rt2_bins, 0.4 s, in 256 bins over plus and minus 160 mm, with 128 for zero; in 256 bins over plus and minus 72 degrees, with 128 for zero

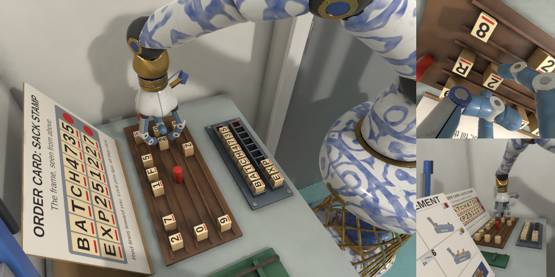R 517 -266 50, 0 -1 -100, 4 100 -1, 35, tips 0 29 102, 21 12 147, -21 12 147. Base. Camera 627 233 568, -29 -62 -73, -91 42 1

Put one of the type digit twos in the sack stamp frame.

0 128 128 122 128 128 128 192 128 128 128 128 128 128 128 128 128 128 128 128
